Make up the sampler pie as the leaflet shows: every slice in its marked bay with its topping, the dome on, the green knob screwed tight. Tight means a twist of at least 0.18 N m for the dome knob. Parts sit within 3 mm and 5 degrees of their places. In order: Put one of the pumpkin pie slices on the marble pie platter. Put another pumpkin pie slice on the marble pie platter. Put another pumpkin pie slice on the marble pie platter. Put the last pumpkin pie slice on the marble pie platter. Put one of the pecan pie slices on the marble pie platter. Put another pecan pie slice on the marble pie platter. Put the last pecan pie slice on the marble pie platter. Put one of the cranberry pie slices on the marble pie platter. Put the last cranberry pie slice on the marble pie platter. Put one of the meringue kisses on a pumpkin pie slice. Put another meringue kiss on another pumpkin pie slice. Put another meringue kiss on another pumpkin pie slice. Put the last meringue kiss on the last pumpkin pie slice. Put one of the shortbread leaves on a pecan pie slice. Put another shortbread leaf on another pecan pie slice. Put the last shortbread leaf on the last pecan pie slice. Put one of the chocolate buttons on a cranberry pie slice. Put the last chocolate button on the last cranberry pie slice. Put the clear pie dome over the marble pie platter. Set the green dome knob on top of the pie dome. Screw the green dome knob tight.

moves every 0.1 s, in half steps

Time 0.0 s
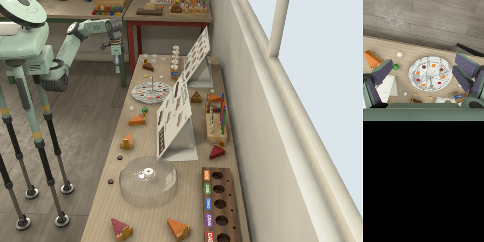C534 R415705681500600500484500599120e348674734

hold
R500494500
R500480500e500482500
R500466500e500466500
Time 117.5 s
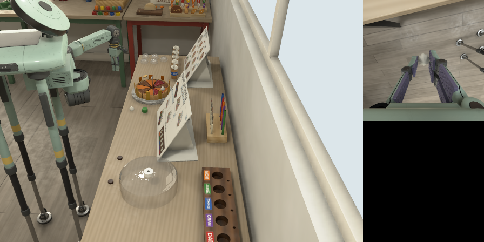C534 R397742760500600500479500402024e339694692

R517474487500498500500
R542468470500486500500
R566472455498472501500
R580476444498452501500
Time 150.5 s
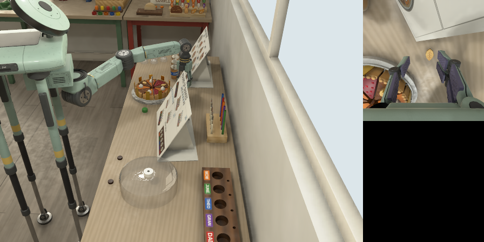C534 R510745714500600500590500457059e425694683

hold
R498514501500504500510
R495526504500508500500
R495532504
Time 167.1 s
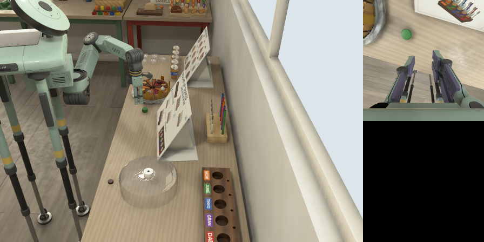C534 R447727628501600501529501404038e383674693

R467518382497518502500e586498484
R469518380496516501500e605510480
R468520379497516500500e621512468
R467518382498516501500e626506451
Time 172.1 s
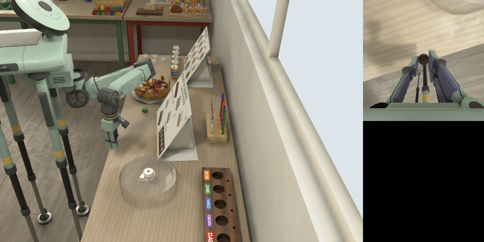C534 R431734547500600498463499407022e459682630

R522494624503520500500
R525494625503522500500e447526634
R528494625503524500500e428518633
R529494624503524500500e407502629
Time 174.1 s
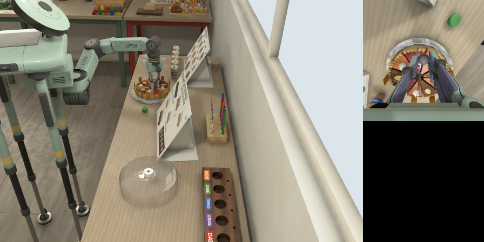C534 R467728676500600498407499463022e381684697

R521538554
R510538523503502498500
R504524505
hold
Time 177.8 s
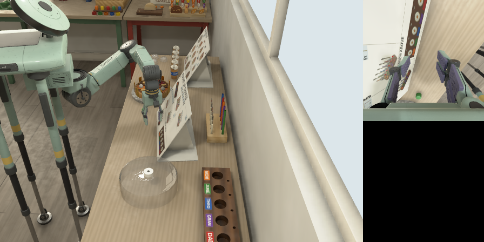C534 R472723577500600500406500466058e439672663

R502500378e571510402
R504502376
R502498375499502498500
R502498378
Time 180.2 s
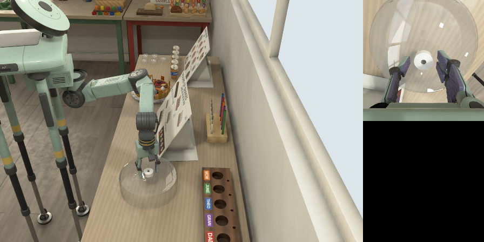C534 R473734502500600500406500467058e458679591

hold
R500498500500500500468
hold
R500500500
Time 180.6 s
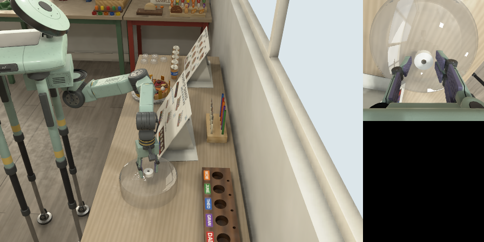C534 R473734502500600500406500467052e458678591

hold
hold
hold
hold
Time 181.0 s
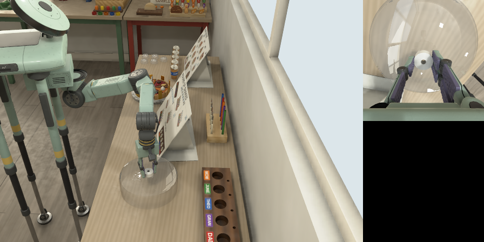C534 R473734502500600500406500467037e458679591

hold
hold
hold
R500482500
R498462501
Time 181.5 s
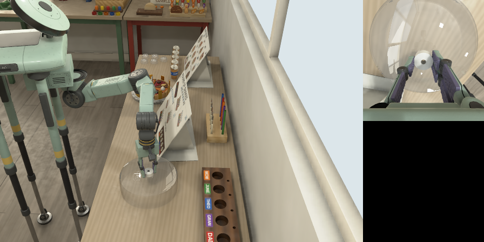C534 R473733502500600500406500467036e458678591

R495436506
R491422517
R480424536
R469436554
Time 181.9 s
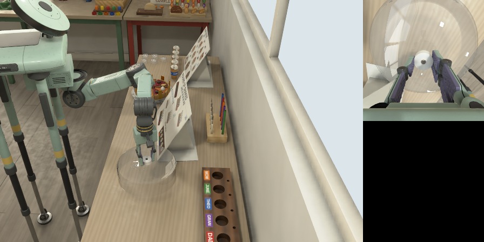C534 R471718506500600500406500467036e456671595

R461454568e503486566
R457468576e509506568
R456478581e506504576
R455484582
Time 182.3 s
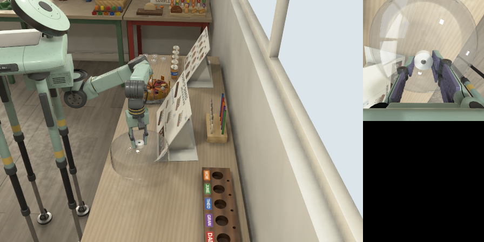C534 R462710522501600499406501467036e456669611

R459486584
R466488587
R474488591
R479488591
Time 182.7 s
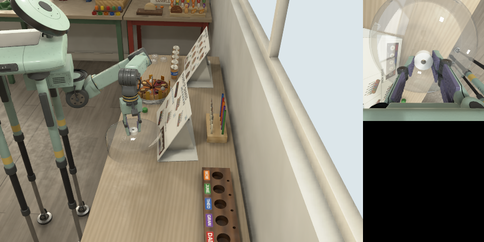C534 R454708541501600499406501467036e453668630

R484488591
R489488591
R493488593e465506582
R495488595e459508584
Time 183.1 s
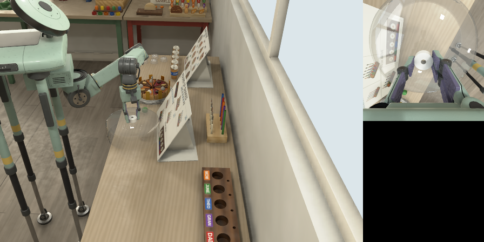C534 R451705561501600499406501467036e447669648

R496486594
R499488591
R501488593
R503488593e442510572
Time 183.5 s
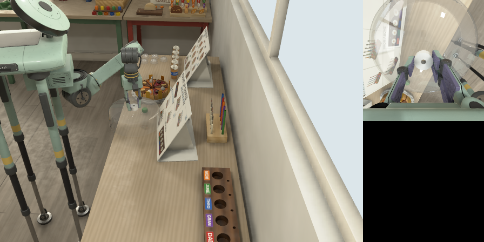C534 R450703582501600499406500467036e437674666

R505488592e421488571
R505486595e407480566
R505486592e414490556
R509488591e418494548
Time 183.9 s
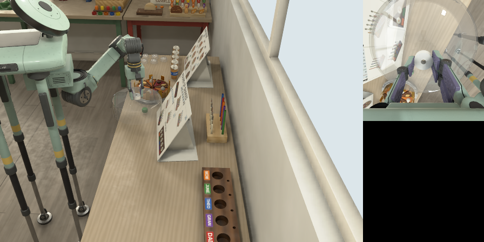C534 R451700600500600499406500467036e419672680

R509488591e422498542
R508486592e423496534
R508486590e422490527
R509486591e421482518
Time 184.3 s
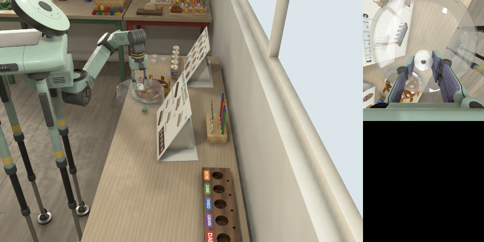C534 R453698623500600499406500467036e401672688

R511488593e434494515
R512488591e444494510
R512488591e448492507
R511486590e458496504
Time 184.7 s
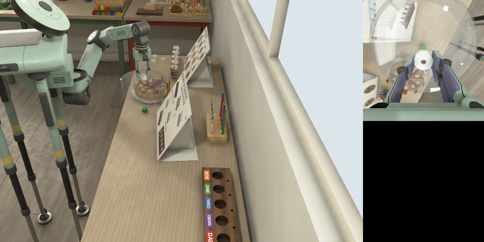C534 R455695643500600499406500467036e388670691

R511486590e457488500
R511488590e466488498
R511486590e481500502
R511488593e483494498
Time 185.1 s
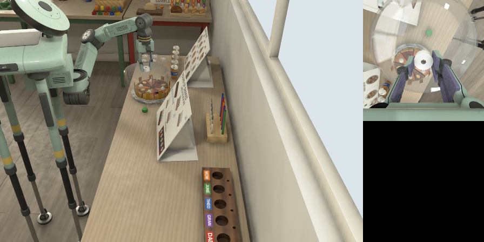C534 R457693661500600499406500467036e381670691

R512488591e481482492
R511488590e492488496
R512492591e501502502
R512500591
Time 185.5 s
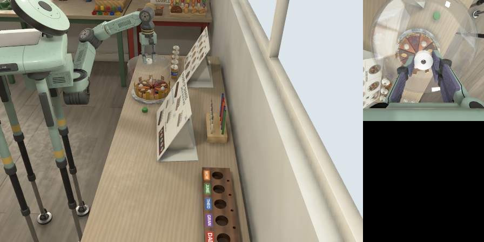C534 R460691684500600499406500467036e378668691

R512514584
R509526568
R508532540
R505530514
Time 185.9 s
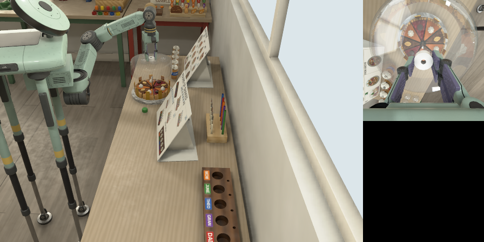C534 R461696699500600499406500467036e379672693

R502518503
hold
R500498497
hold
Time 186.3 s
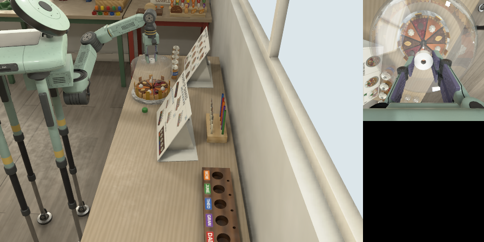C534 R461698699500600500406500467036e379674693

R502500499
R500506500e496496498
R500516500e490492497
R500534500e486494498
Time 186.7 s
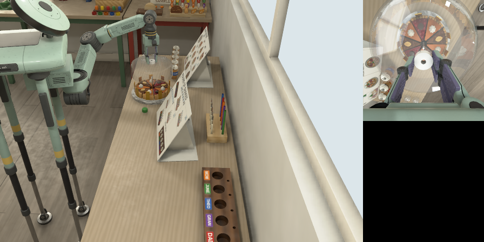C534 R462700699500600500406500467036e378673693

R500552500e484510505
R498564501e486526511
R498566501e489530511
R500558500
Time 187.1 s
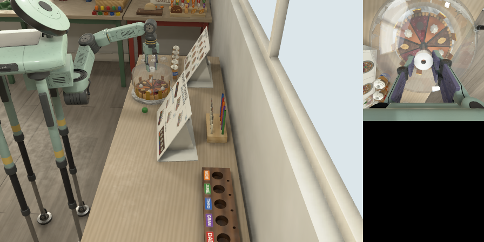C534 R462714700500600500406500467036e375678695

R500544500
R499530498
R499522498
R500520500
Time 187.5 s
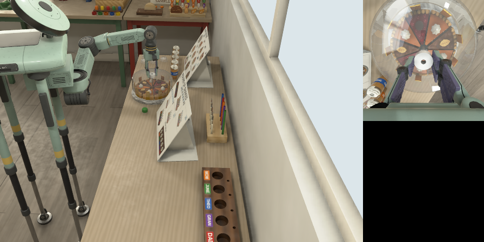C534 R462722699500600500406500467036e373681696

R500520500
R500520500
R500520500
R500518500
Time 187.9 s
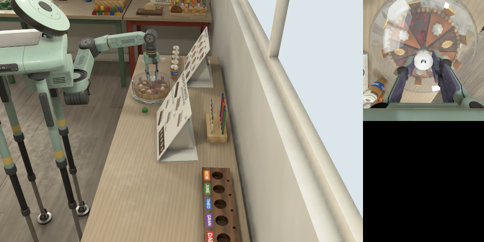C534 R462727699500600500406500467036e373684697

R500514500
R500508500
R500504500500500500515
hold
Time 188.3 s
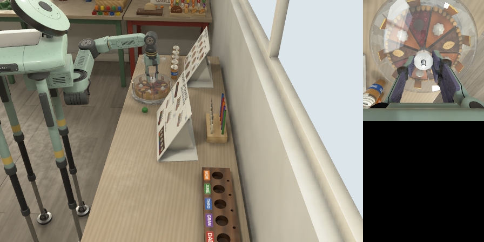C534 R462729699500600500406500467037e373685697

hold
hold
hold
hold
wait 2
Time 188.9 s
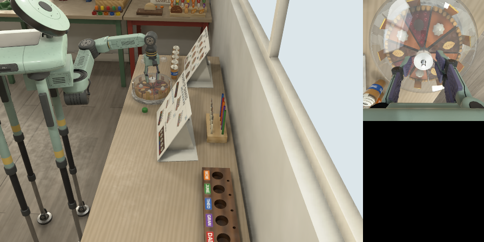C534 R462730699500600500406500467052e373685697

R499482498
R498464491
R494460466
R491468439
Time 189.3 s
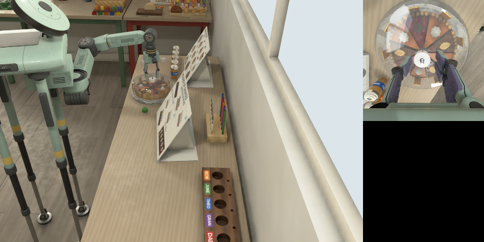C534 R461724696500600500406500467052e373682696

R486486413
R484502391
R483514382
R483522382
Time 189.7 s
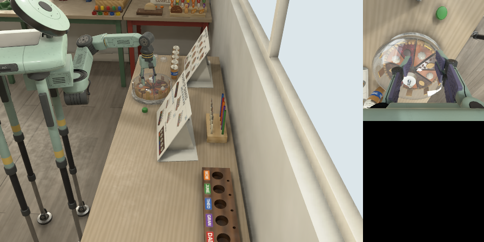C534 R458722677500600501406501467052e372679695

R482534388
R485546395
R488558419
R492566443
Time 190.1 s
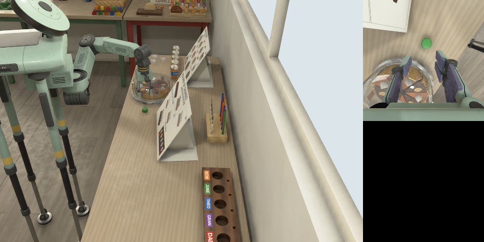C534 R455731654500600501406501467052e376679695

R497558472
R499544488
R500524497
hold
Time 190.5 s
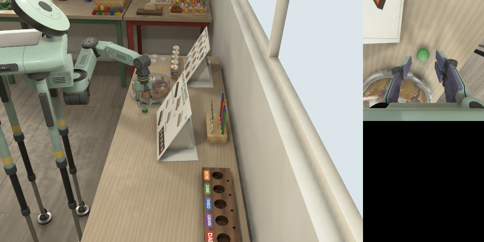C534 R454742648500600500406500467052e378683696

hold
hold
R500516500
R501532502
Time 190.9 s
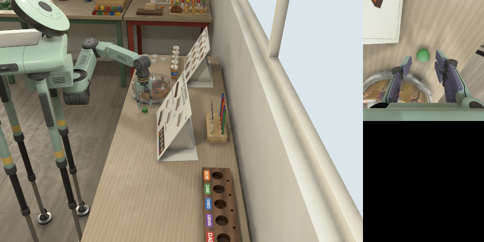C534 R454745648500600500406500467052e378683697

R501538502
R498536501
R500524500
R500514500
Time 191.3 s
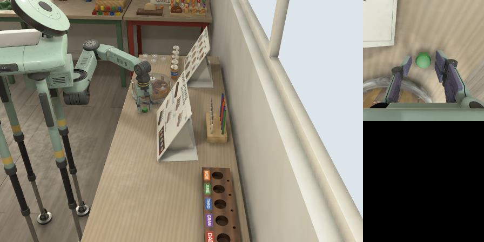C534 R454751648500600500406500467052e378687698

hold
hold
R500500500500500500471
hold
hold
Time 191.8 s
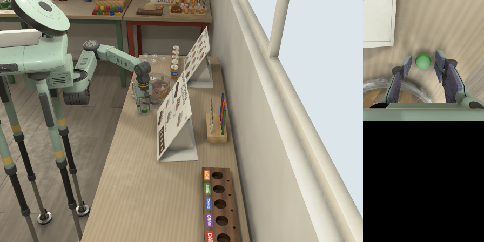C534 R454752648500600500406500467048e378687698

hold
hold
hold
hold
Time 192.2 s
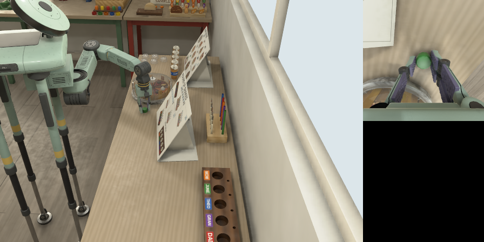C534 R454752648500600500406500467032e378687698

hold
hold
hold
R500478500
